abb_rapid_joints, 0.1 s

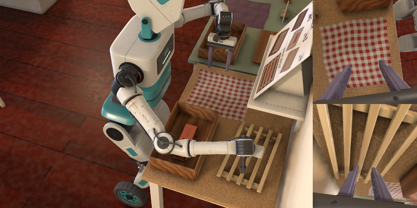R joints 65 33 -42 57 -89 94 -73, 596 -206 74, 2 62 -78, -100 3 0, 34. L joints 79 54 -59 126 -78 103 -18, 351 182 150, 0 -17 -99, -100 0 0, 76. Torso joints 291. Base. Camera 650 -1262 1412, -28 63 -72, 93 37 -4
T_ROB_R: MoveAbsJ [64.9,33.3,-41.6,56.7,-89.3,93.9,-72.7], vmax, fine, tool0;
T_ROB_R: g_MoveTo 33.5;
T_ROB_L: MoveAbsJ [79.3,53.9,-58.5,125.6,-78.5,102.8,-17.7], vmax, fine, tool0;
T_ROB_L: g_MoveTo 75.5;
Set_torso [290.9];
Set_base [0.0,0.0,0.0];

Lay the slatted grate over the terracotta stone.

T_ROB_R: MoveAbsJ [64.3,32.6,-41.1,55.6,-89.6,91.3,-70.8], vmax, fine, tool0;
T_ROB_L: MoveAbsJ [83.2,60.4,-61.1,123.9,-77.3,106.5,-24.9], vmax, fine, tool0;
